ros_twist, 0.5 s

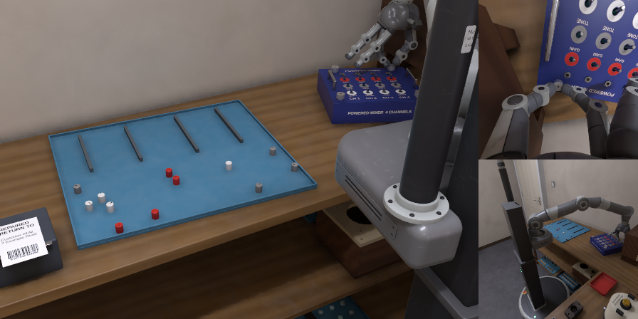R 734 -336 903, 1 0 -100, 10 100 0, 8, tips 0 -16 176, 30 124 158, 0 16 179, -30 125 157. Base. Camera -567 600 1549, 79 -28 -55, -33 -94 0

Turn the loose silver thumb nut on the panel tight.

twist: {linear: {x: 0.001, y: -0.001, z: 0.000}, angular: {x: 0.00, y: 0.00, z: -1.99}}
gripper: {position: 0.008}
thumb: {thumb_x: 0.000, thumb_y: 0.000, thumb_z: 0.000}
index: {index_x: 0.000, index_y: 0.000, index_z: 0.000}
middle: {middle_x: 0.000, middle_y: -0.003, middle_z: -0.001}
ring: {ring_x: 0.000, ring_y: 0.000, ring_z: 0.000}
cmd_vel: {linear: {x: 0.000, y: 0.000}, angular: {z: 0.000}}
